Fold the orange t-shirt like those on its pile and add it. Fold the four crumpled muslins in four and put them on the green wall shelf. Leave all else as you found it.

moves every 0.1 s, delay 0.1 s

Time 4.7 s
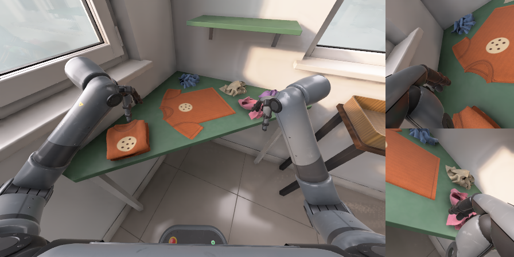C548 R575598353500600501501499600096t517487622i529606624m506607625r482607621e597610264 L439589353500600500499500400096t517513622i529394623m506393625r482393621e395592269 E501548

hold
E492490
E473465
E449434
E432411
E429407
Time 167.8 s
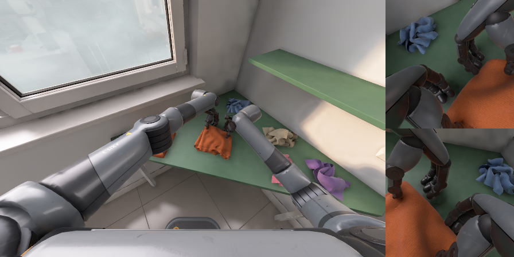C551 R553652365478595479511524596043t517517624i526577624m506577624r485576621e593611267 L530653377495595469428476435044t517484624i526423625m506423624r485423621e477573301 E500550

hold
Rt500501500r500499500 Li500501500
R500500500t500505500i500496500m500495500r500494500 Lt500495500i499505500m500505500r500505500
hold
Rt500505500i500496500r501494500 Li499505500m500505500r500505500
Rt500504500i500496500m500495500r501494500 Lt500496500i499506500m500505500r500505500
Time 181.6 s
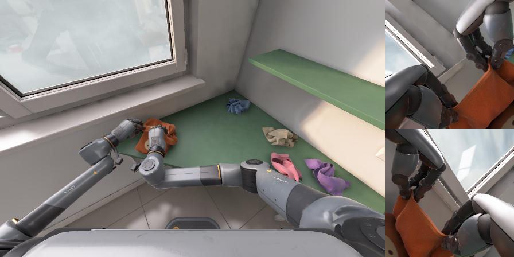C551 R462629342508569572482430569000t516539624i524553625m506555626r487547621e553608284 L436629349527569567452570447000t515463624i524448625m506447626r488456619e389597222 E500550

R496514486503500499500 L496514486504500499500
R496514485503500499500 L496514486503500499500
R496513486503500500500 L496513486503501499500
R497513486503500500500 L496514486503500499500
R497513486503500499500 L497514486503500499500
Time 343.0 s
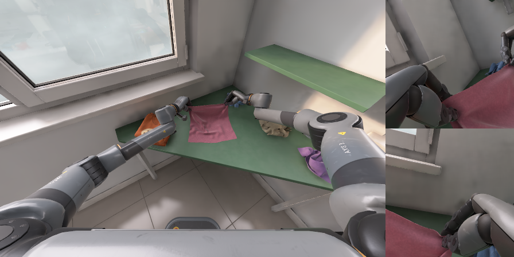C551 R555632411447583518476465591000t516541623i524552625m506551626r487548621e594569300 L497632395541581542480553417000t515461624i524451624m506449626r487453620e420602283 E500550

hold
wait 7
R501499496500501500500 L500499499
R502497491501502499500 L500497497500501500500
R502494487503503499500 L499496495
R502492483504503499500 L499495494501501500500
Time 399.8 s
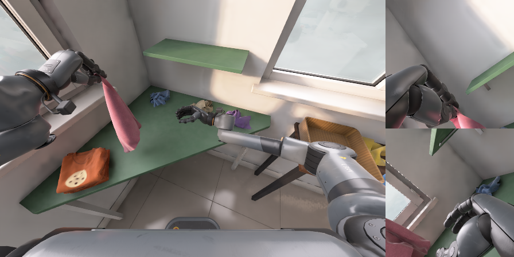C551 R487613358407509464464500593036t517521623i526573625m506573625r485573621e597586289 L431554341511571570489571430000t516457623i524448625m506451626r487453621e377548214 E500550

hold
hold
hold
hold
hold
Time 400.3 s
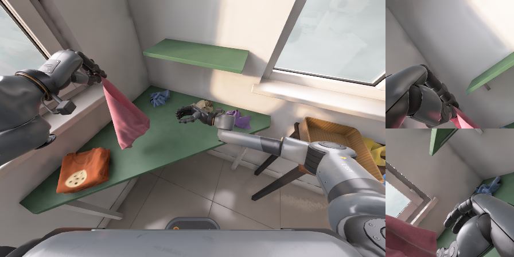C551 R487613358407509464464500593036t517521623i526573625m506573625r485573621e597586289 L431554341511571570489571430000t516457623i524448625m506451626r487453621e377548214 E500550

hold
hold
hold
hold
hold
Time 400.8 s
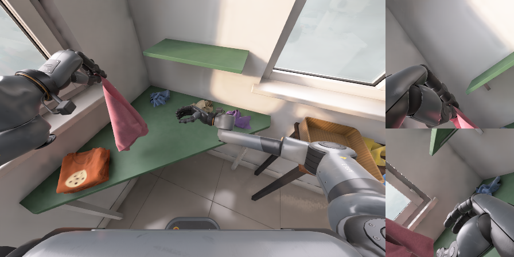C551 R487613358407509464464500593036t517521623i526573625m506573625r485573621e597586289 L431554341511571570489571430000t516457623i524448625m506451626r487453621e377548214 E500550

hold
hold
hold
hold
hold
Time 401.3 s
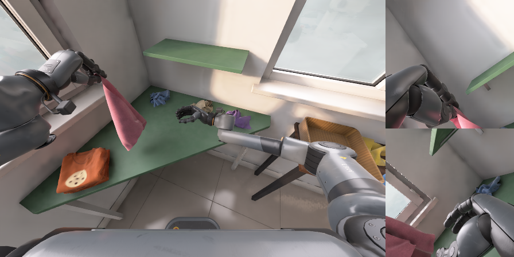C551 R487613358407509464464500593036t517521623i526573625m506573625r485573621e597586289 L431554341511571570489571430000t516457623i524448625m506451626r487453621e377548214 E500550

hold
hold
hold
hold
hold
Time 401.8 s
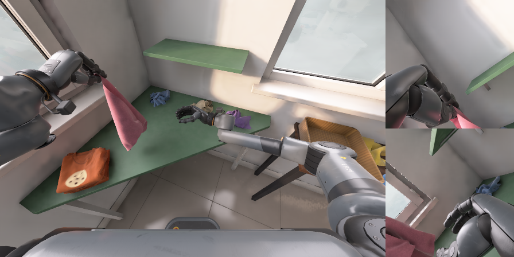C551 R487613358407509464464500593036t517521623i526573625m506573625r485573621e597586289 L431554341511571570489571430000t516457623i524448625m506451626r487453621e377548214 E500550

hold
hold
hold
hold
hold
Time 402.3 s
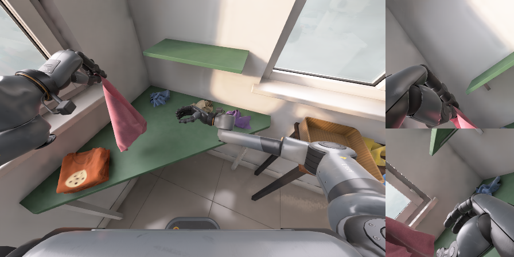C551 R487613358407509464464500593036t517521623i526573625m506573625r485573621e597586289 L431554341511571570489571430000t516457623i524448625m506451626r487453621e377548214 E500550

hold
hold
hold
hold
hold
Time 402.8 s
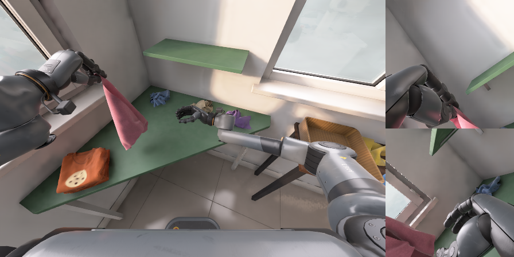C551 R487613358407509464464500593036t517521623i526573625m506573625r485573621e597586289 L431554341511571570489571430000t516457623i524448625m506451626r487453621e377548214 E500550

hold
hold
hold
hold
hold
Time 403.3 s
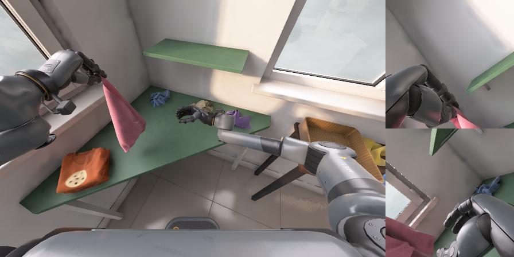C551 R487613358407509464464500593036t517521623i526573625m506573625r485573621e597586289 L431554341511571570489571430000t516457623i524448625m506451626r487453621e377548214 E500550

hold
hold
hold
hold
hold
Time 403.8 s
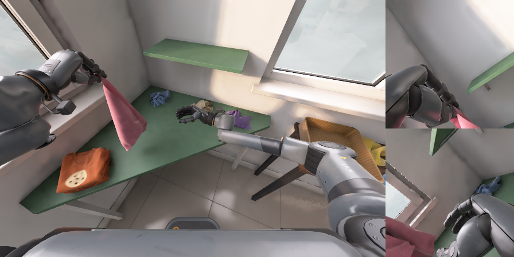C551 R487613358407509464464500593036t517521623i526573625m506573625r485573621e597586289 L431554341511571570489571430000t516457623i524448625m506451626r487453621e377548214 E500550

hold
hold
hold
hold
hold
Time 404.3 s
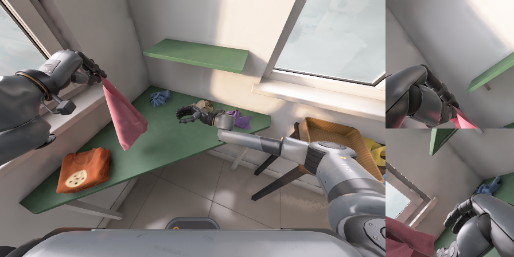C551 R487613358407509464464500593036t517521623i526573625m506573625r485573621e597586289 L431554341511571570489571430000t516457623i524448625m506451626r487453621e377548214 E500550

hold
hold
hold
hold
hold
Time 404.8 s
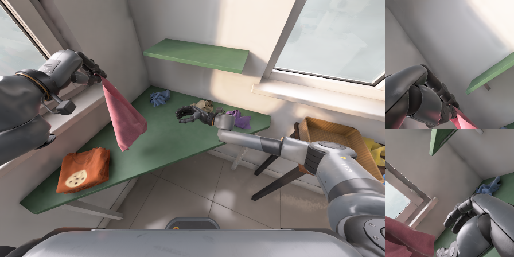C551 R487613358407509464464500593036t517521623i526573625m506573625r485573621e597586289 L431554341511571570489571430000t516457623i524448625m506451626r487453621e377548214 E500550

hold
hold
hold
hold
hold
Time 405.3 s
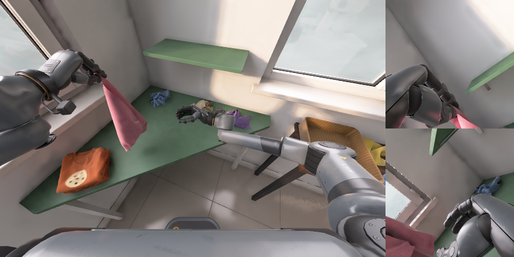C551 R487613358407509464464500593036t517521623i526573625m506573625r485573621e597586289 L431554341511571570489571430000t516457623i524448625m506451626r487453621e377548214 E500550

hold
hold
hold
hold
hold
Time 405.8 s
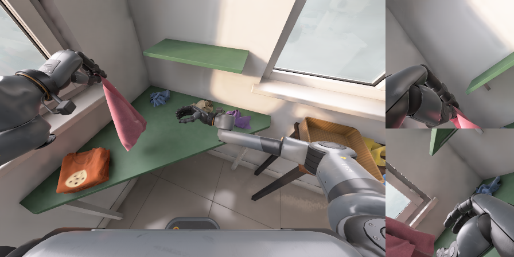C551 R487613358407509464464500593036t517521623i526573625m506573625r485573621e597586289 L431554341511571570489571430000t516457623i524448625m506451626r487453621e377548214 E500550

hold
hold
hold
hold
hold
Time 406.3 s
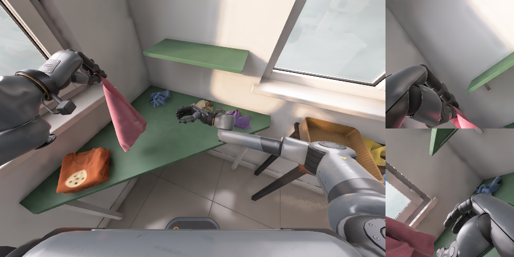C551 R487613358407509464464500593036t517521623i526573625m506573625r485573621e597586289 L431554341511571570489571430000t516457623i524448625m506451626r487453621e377548214 E500550

hold
hold
hold
hold
hold
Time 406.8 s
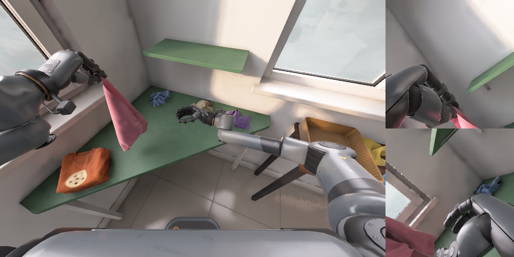C551 R487613358407509464464500593036t517521623i526573625m506573625r485573621e597586289 L431554341511571570489571430000t516457623i524448625m506451626r487453621e377548214 E500550

hold
hold
Rt500501500i500498500m500498500r500498500 L500499500500501500500
R498500499i500499500m500499500r500496500 L500499500500502500500
R497500499t500508499i500495499m500497499 L500500500500504500500
R496501498t500502500i500497500m500498500 L499500501499506500500
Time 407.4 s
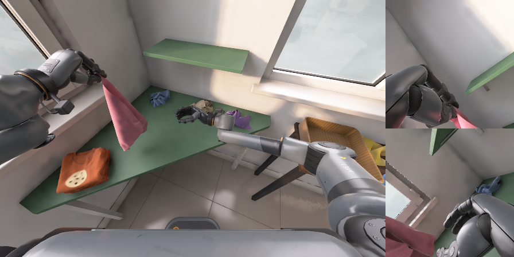C551 R486613358407509464464500593032t517523623i526571625m506571625r485570621e597587289 L431554341513571569486571430000t516458623i524448625m506451626r487453621e377548214 E500550

R495501498t500503500i500497500m500498500 L499499501499507500500
R494501498t501511497i499493498m500496499 L500499501499508501500
R494501498t500502500i500499500m500499500 L500499501499509501500
R495501498t499498501i500502501 L500499501499509501500
R495501497i500504501 L500499501499508500500e501490500
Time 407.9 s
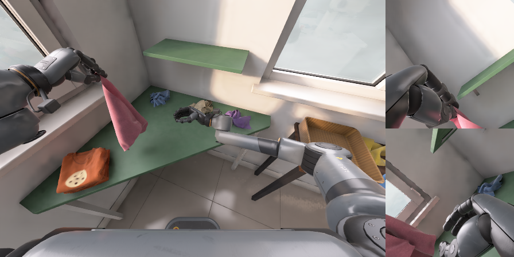C551 R483613357407509464464500593023t517528623i525567624m506568624r485569621e596588289 L432553342523573565475569432000t516457623i524449625m506450626r487453621e378543213 E500550

R495501497 L500499501500508500500e501493501
R494500498 L499499501500506500500
R495500498 L500499500500504501500
R497500499 Le499505501
L501500500500501500500e497514501
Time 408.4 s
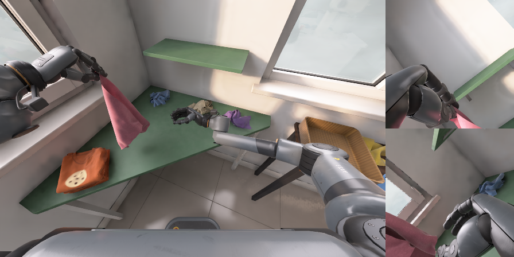C551 R481614356407509464464500593027t517525624i525568624m506569624r485569621e595589289 L432553342529573562468569434000t516457623i524449625m506450626r487453621e378541213 E500550

L500500500e497516501
Le498517503
Le498520504
Le498522505
L501500500e498524506
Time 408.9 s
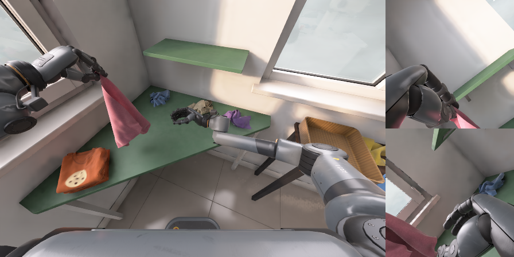C551 R481614356407509464464500593027t517525624i525568624m506569624r485569621e595589289 L432553342529573562468569435000t516457623i524449625m506450626r487453621e377551215 E500550

Le499527506
Le500529508
R500499500 L501499500e501529509
Le503532511
L501500500499501500500e504533513
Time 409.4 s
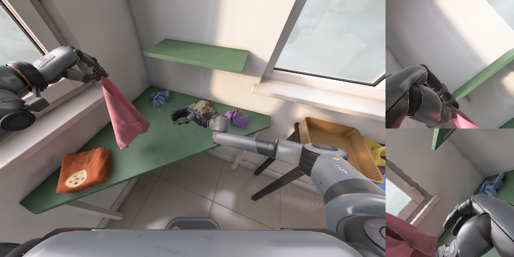C551 R481614356407509464464500593027t517525624i525568624m506569624r485569621e595589289 L432553342528573562468569434000t516457623i524449625m506450626r487453621e377567219 E500550

R498500499 L501500501499504500500e502518510
R496501498 L500500501499507500500
R494501498 L500499501499508501500
R494500498 L500499501499508501500
R495500498 L500499501499508500500
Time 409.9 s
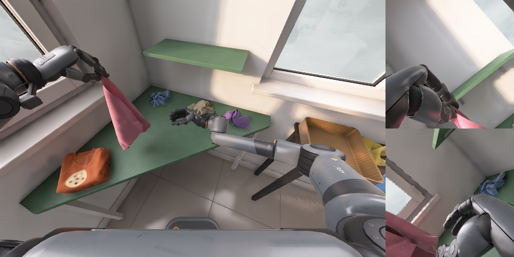C551 R479614355407509464464500593027t517525624i525568624m506569624r485569621e594590290 L432553343535574557460567437000t516457623i524449625m506450626r487453621e377570224 E500550

R495501497 L500498502499509500500e499500510
R494501497 L500499502499509501500
R494501498 L500499501499509501500
R495501498 L500499501499509500500e499501510
R495501498 L500499501499508500500
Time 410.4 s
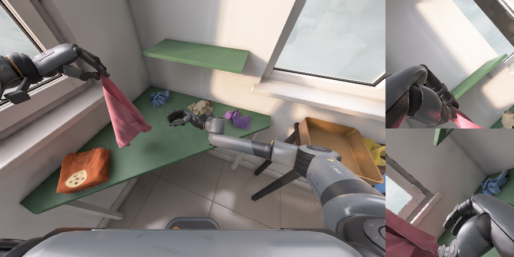C551 R476615354407509464464500593027t517525624i525568624m506569624r485569621e592592289 L432553343543575550450566444000t515458623i524449625m506449626r487453621e377571230 E500550

R495500498 L501499502499508500500
R495500498500499500500 L501499501500507500500
R496501498 L500499501500505500500
L500499501499504500500
R499500499
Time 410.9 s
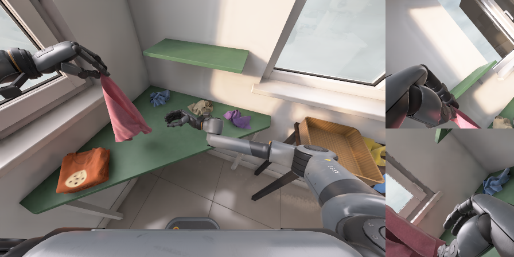C551 R474615353407509463463500593027t517525624i525568624m506569624r485569621e591592290 L433552344548576543444565449000t515458623i524449625m506449626r487453621e377571235 E500550

hold
hold
hold
hold
hold
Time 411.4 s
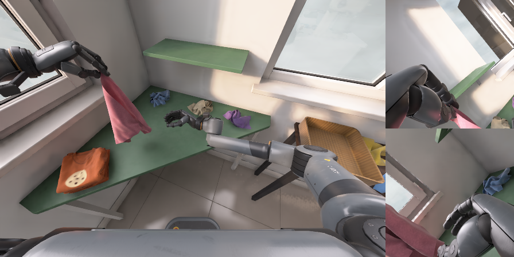C551 R473615353407509463463500593027t517525624i525568624m506569624r485569621e591592290 L432552344549576543443565449000t515458623i524449625m506449626r487453621e377571235 E500550

hold
hold
hold
hold
hold
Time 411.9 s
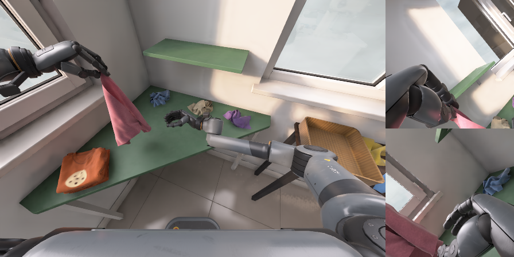C551 R473615353407509463463500593027t517525624i525568624m506569624r485569621e591592290 L432552344548576543443565449000t515458623i524449625m506449626r487453621e377571235 E500550

hold
hold
hold
hold
hold
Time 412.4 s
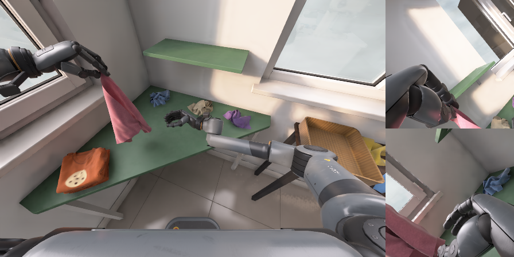C551 R473615353407509463463500593027t517525624i525568624m506569624r485569621e591592290 L432552344548576543443565449000t515458623i524449625m506449626r487453621e377571235 E500550

hold
hold
hold
hold
hold
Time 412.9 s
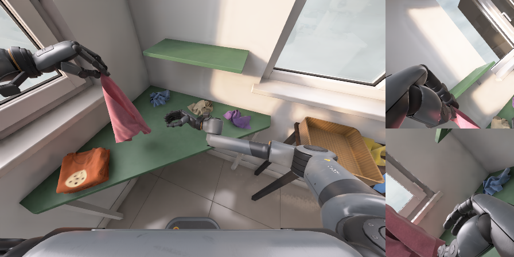C551 R473615353407509463463500593027t517525624i525568624m506569624r485569621e591592290 L432552344548576543443565449000t515458623i524449625m506449626r487453621e377571235 E500550

hold
hold
hold
hold
hold
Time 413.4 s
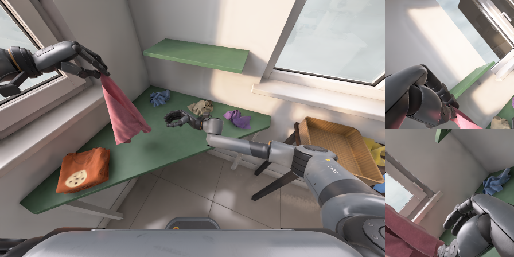C551 R473615353407509463463500593027t517525624i525568624m506569624r485569621e591592290 L432552344548576543443565449000t515458623i524449625m506449626r487453621e377571235 E500550

hold
hold
hold
hold
hold
